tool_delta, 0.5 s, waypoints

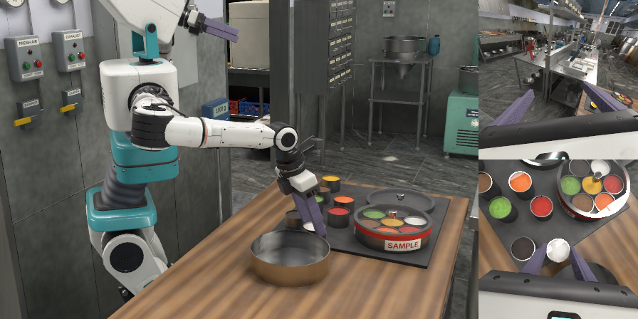R 171 586 1245, 32 94 12, 37 0 -93, 57. L -21 183 1977, 93 35 -8, 1 -27 -96, 128. Base. Camera 637, -1 31 95, 100 3 0

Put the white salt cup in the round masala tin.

R497525430494500516490 B500500500
